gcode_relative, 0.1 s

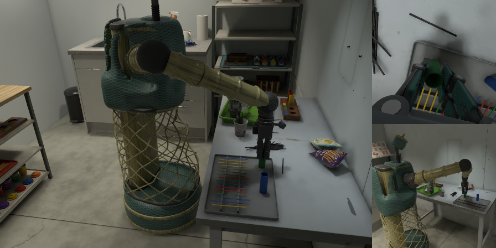R 719 -369 79, 1 0 -100, 22 -98 0, 26. Base. Camera 874 -1502 778, -37 82 -45, 92 39 -4

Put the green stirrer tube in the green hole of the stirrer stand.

G91 G1 X-1.0 Y1.3 Z6.7 A0.0 B0.0 C0.0 S25.2
